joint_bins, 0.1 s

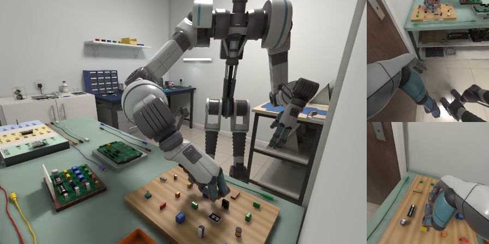R joints 47 33 -46 74 82 -65 -26, 698 -149 38, -29 18 -94, 64 76 -5, 10, tips 24 36 133, 26 80 135, 9 55 93. L joints -22 19 5 138 38 -91 10, 256 187 50, -40 -26 -88, -91 25 34, 119, tips 21 14 152, 30 -130 154, 6 -130 154. Torso joints 569. Base. Camera 1132 -182 376, -95 -8 -31, -9 100 2

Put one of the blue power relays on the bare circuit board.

128 128 128 128 128 128 128 21 128 129 128 128 127 128 128 128 128 128 128 128 128 128 128 128 255 128 128 128 128 128 128 128 128 128 128 128 128 128
